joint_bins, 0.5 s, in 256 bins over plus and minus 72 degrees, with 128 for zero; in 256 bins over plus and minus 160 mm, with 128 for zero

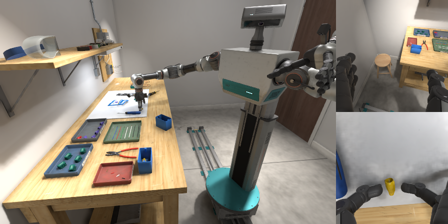R joints 52 59 -48 67 -111 90 -65, 576 -531 3, -1 -2 -100, -40 -92 2, 30, tips 0 -25 129, 23 102 130, 0 23 131, -23 102 130. L joints -12 78 76 142 -84 90 -59, 353 365 415, 86 -12 -50, -19 -98 -9, 126, tips 0 76 145, 23 -74 147, 0 -74 147, -23 -74 147. Torso joints 752. Base. Camera 908 616 543, -40 -80 -44, -89 46 -2

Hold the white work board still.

128 128 128 127 128 127 127 40 128 133 128 128 128 128 128 124 128 128 128 128 128 129 128 128 128 128 128 255 128 128 128 128 128 128 128 128 128 128 128 128 128 128 128 128
